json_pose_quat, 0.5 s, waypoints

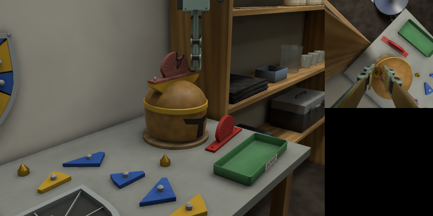R 695 440 237, 0 0 -100, -60 80 0, 26. Camera 48 1241 420, 68 -67 -32, -71 -71 -3
{"arm": {"position": [0.695, 0.440, 0.237], "rotation": [0.002, -0.313, 0.950, 0.000], "gripper": 0.026}}

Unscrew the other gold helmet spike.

{"arm": {"position": [0.703, 0.437, 0.237], "rotation": [0.001, -0.663, 0.749, -0.001], "gripper": 0.009}}
